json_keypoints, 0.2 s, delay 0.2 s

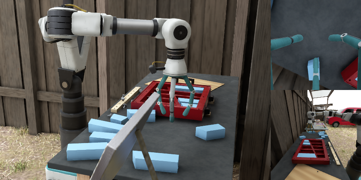R 641 -381 103, 0 1 -100, -12 99 1, 71, tips 0 -42 199, 36 21 199, -36 21 199. Base. Camera 883 -1421 521, -33 90 -30, 94 35 0
{"arm": {"points": [641.0, -382.1, 222.8, 646.9, -425.9, 102.4, 635.9, -335.9, 103.3], "thumb": [0.0, -42.1, 199.3], "index": [35.9, 21.0, 199.1], "middle": [-35.9, 20.8, 199.3]}, "base": [0.0, 0.0, 0.000]}

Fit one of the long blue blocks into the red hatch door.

{"arm": {"points": [638.2, -524.3, 222.4, 645.8, -569.2, 102.3, 630.8, -479.2, 102.4], "thumb": [0.0, -42.2, 199.3], "index": [36.3, 21.1, 199.1], "middle": [-35.7, 21.0, 199.4]}, "base": [0.0, 0.1, 0.000]}
